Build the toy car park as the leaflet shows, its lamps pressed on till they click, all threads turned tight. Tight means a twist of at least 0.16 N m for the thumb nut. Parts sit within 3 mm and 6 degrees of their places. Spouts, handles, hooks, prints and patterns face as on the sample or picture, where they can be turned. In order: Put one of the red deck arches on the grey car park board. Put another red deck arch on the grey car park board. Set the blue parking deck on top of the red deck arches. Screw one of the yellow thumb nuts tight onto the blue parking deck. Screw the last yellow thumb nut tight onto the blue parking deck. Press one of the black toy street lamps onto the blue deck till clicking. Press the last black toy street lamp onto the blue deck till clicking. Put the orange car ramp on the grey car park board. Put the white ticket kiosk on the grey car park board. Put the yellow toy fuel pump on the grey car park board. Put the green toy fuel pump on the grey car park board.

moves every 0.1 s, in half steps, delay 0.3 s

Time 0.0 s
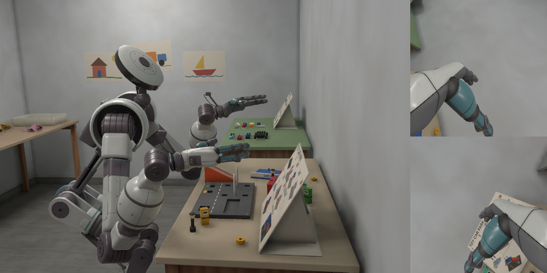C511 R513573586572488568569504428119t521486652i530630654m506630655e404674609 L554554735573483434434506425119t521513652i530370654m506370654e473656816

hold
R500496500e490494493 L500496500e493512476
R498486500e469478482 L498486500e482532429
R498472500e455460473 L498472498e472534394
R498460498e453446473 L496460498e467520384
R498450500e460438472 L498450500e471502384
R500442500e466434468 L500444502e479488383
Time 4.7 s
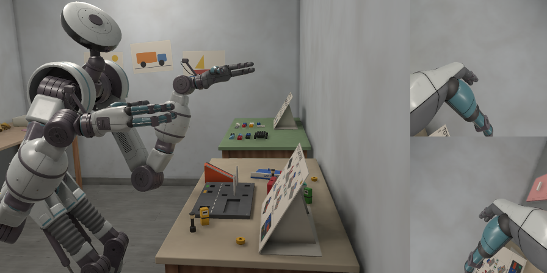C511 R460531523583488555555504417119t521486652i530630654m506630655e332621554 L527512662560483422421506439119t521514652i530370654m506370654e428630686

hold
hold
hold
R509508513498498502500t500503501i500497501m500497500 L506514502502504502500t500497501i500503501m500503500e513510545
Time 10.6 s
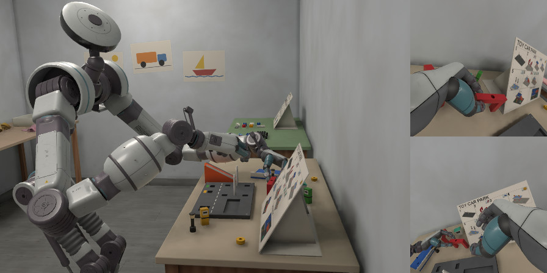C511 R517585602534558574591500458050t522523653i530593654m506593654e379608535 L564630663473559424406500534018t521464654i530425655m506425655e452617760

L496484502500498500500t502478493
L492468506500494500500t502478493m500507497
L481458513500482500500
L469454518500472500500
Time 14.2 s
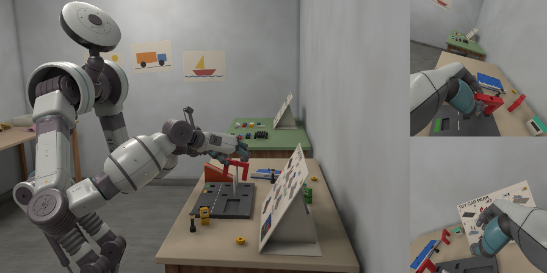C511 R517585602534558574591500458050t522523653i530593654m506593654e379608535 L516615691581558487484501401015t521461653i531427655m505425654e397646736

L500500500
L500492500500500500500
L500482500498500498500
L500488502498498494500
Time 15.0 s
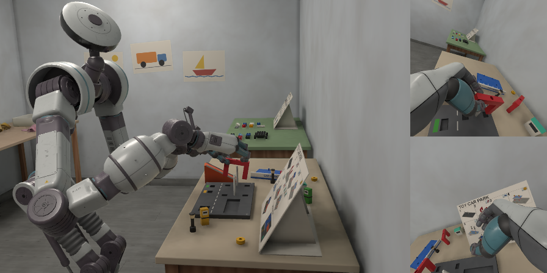C511 R517585602534558574591500458050t522523653i530593654m506593654e379608535 L516614691582556487485500401015t522461653i531427655m506426654e397646736

L498508502497498490500
hold
hold
hold
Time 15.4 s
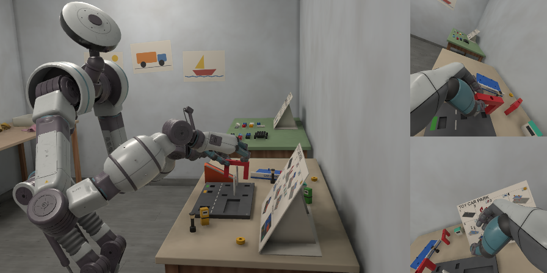C511 R517585602534558574591500458050t522523653i530593654m506593654e379608535 L515616691586549487486499401015t522461653i531427655m506426654e393647738

hold
L500498502500500496500e511496521
L500496502500500492500e516494535
L500500502503502490500e508494535
L500504500502502492500
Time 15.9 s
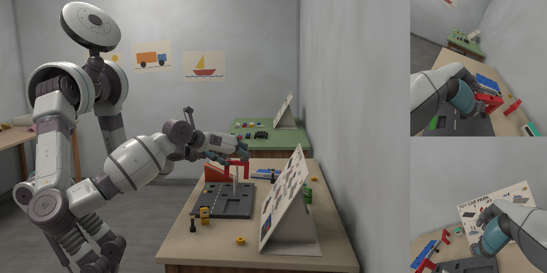C511 R517585602534558574591500458050t522523653i530593654m506593654e379608535 L515616691587547487486498401015t522461653i531427655m506426654e392647740

hold
hold
L500500500
hold
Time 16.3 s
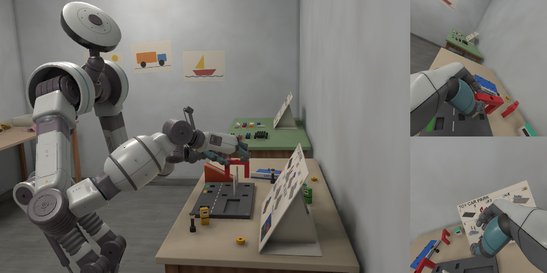C511 R518585602534558574591500458050t522523653i530593654m506593654e379608535 L516616692590542487486500401015t522461653i531427655m506426654e393646745

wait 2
L500502500
L500512500
L498524500
L498530500
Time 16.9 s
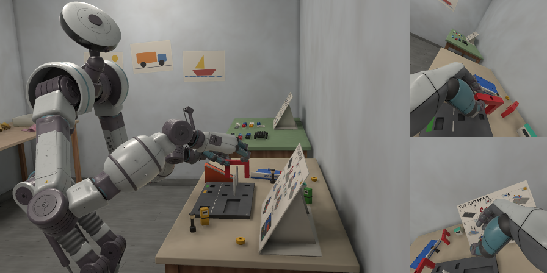C511 R517585602534558574591500458050t522523653i530593654m506593654e379608535 L516616692590542487486500401015t522461653i531427655m506426654e393646745

L500530502e489498515
L500530502e491498516
L500532500500502500500e489500513
L498532498e488502507
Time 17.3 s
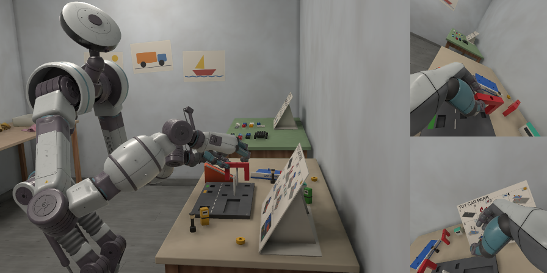C511 R517585602534558574591500458050t522523653i530593654m506593654e379608535 L515620692590542487486500401015t522461653i531427655m506426654e391646745

L500526500e492500506
L500516500e496498504
hold
hold
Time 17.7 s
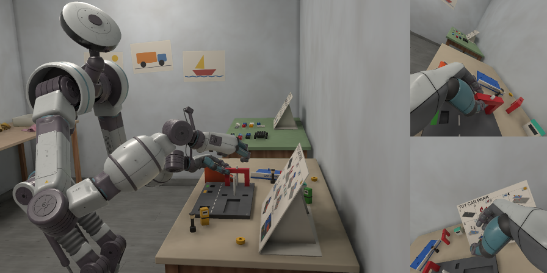C511 R517585602534558574591500458050t522523653i530593654m506593654e379608535 L515626692590542486485500401015t522461653i531427655m506426654e389646748

hold
L500500500t502489497i499508497m501503499
Lt499500500i500501500m500501500
L500498500t500501500i500499500m500499500
hold
Lt500500499i500499500m500499500
Li500499500m500498500
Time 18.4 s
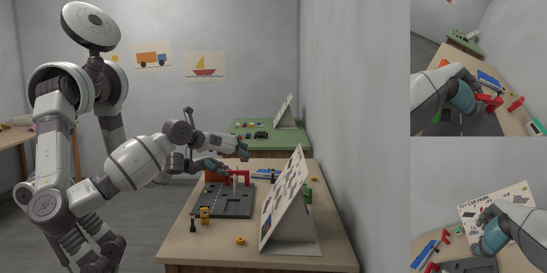C511 R517585602534558574591500458050t522523653i530593654m506593654e379608535 L515628692590542486485500401017t522463654i531426655m506426654e388646748

Lt500504500i500495500m500494500
L498498500t500508500i500490499m500491500
L488488501t500510500i499488499m500490500
L478472503t500506500i499492500
L476448503t500502500e500500496
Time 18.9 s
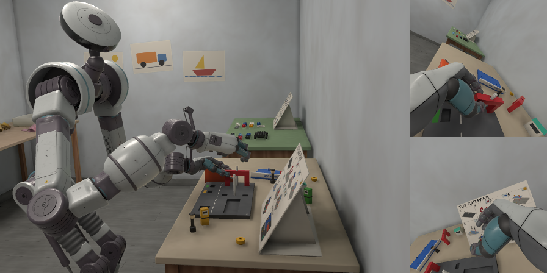C511 R517585602534558574591500458050t522523653i530593654m506593654e379608535 L515628692590542486485500401024t521465653i531422655m506421654e388646748

L486428503e519500491
L514422499500508504500m500499500e545498491
L538432496501516512500e562494496
L546454497505526516500e563488514
